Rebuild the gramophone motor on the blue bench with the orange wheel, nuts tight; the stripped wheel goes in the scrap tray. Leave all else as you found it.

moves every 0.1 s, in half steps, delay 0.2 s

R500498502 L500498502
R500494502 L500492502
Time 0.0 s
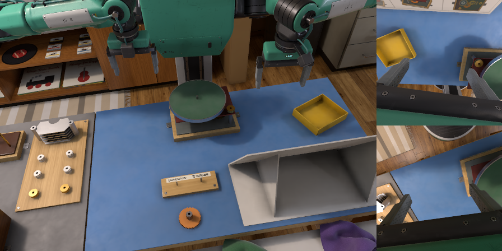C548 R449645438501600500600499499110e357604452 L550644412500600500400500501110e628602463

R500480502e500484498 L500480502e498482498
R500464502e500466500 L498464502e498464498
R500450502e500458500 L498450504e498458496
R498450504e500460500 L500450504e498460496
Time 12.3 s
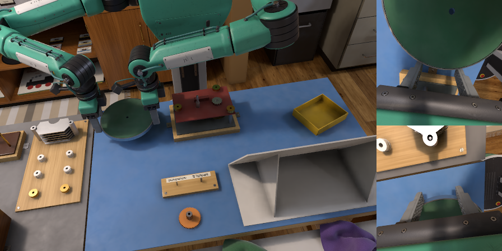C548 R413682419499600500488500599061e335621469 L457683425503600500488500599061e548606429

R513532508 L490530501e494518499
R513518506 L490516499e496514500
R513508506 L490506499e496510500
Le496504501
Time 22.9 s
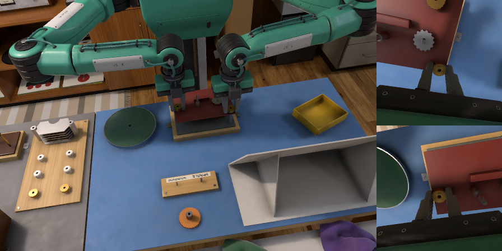C548 R478671422500600500597500526024e385617423 L518671417501600500597500525024e606613447

R502498502500380500500 L496498501500380500500
R502498502502380498500e502498498 L496498501500380500500e496494498
R502498502502382500500 L496498501498380500500
R502498502500382500500 L496498501498380500500
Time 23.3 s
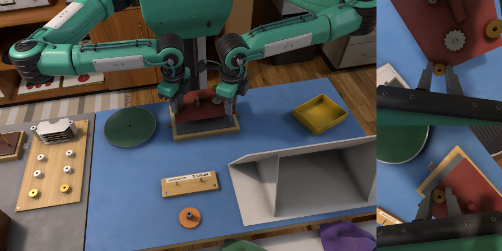C548 R478671422500600500540500592024e385617423 L518671417501600500540500592024e606613447

R501498504500380498500 L496498501498380502500e500498500
R501498504502380498500 L496498501498380502500
R501498504502380500500e502500498 L496498501498380502500
R501498504502380500500 L496498500498380502500
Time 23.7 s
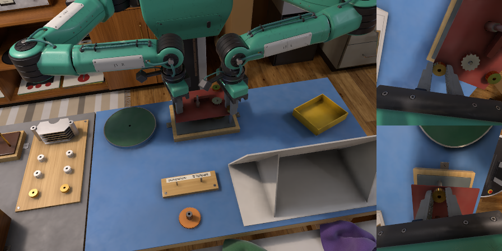C548 R478671422500600500453500588024e385617423 L518671417501600500453501589024e606611447

R501498504502380500500 L498498500498380500500
R501498504502380500500e502504502 L498498500498380500500e500496500
R501498504502380500500 L498498500498380500500
R501498504502388500500 L498498500496388500500
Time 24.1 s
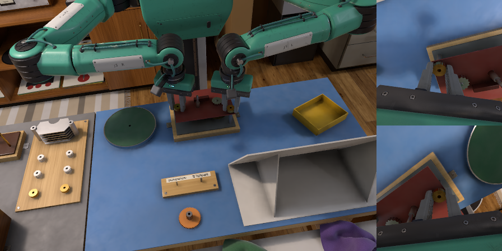C548 R478671422500600500402500519024e385617423 L518671417501600501402501519024e606611447

R501498504500430500500 L498498500498430500500
R501498504500474500500e500494498 L498498500498474500500
hold
hold
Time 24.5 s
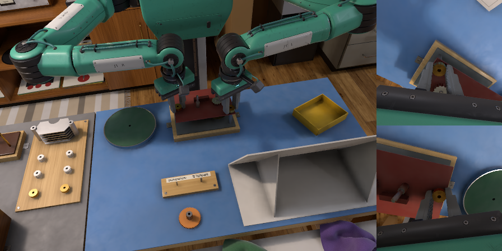C548 R478671422500600500415500447023e385618423 L518671417501600500415501448024e606611447

R500498502500546500511 L498498502500550500511e496500498
R500498502500592500500 L498498504500600500500
R500498502500608500500 L498498504500620500500e496502498
R500498502500608500500 L500498502500620500500
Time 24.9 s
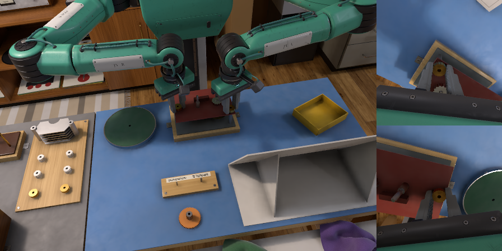C548 R478671422500600500410500456032e385617423 L518671417501600500409501458027e606611447

R500498502500608500500 L502498502500620500500
R500500502498610500500e500500500 L502500502502618500500e500506500
R500498502498610500500 L500498500500618498500
R500498502500608500500 L500498500500620500500
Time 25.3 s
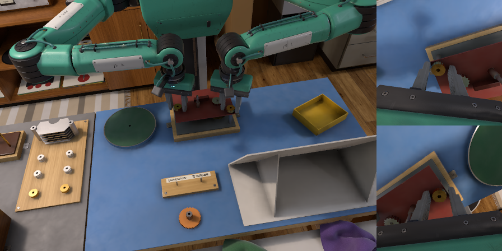C548 R478671422501600501407500536034e385617423 L517671417500600499411501545035e606612447

R500498502500608500500e502496496 L500498502500620500500e500502500
R500498502500608500500 L500498502500620500500
R501498504500608500500 L500498502500620500500
R500500504500608500500 L500498502500618500500e494502497
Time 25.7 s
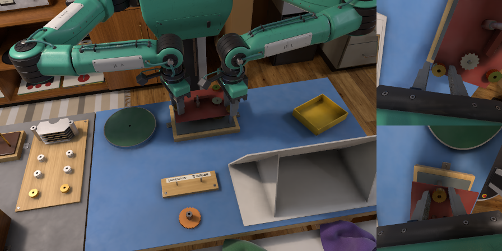C548 R478671422501600500462500593034e385617423 L518671417500600500479500598035e606612447

R500498502500608500500 L500498500500618500500
R500498502500608500500e502498498 L498498502500620500500
R500498502500608500500 L500498502500620500500
R500498502500608500500 L500498502500620500500e500500500
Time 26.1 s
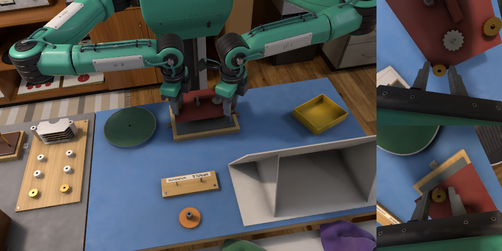C548 R478671422501600500541500591034e385617423 L518671417500600500563500577035e606612447

R500500502500608500500e500496500 L500500502500618500500
R500498502498608500500 L500498502500618500500
R500496502498608500500 L500498502500620500500
R500500504500608500500 L500500502500612500500
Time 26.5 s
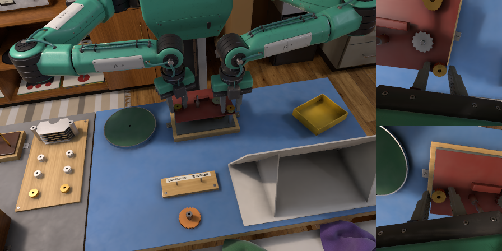C548 R478671422501600501595499532034e385616423 L517671417501600500600499499035e606613447

R500500502500610500500e500500500 L500498502500570500500
R500498502500602500500 L500498502500516500466
R500498502500562500500 L500498502500454500500e500494500
R500498502500514500466 L500498502500404500500
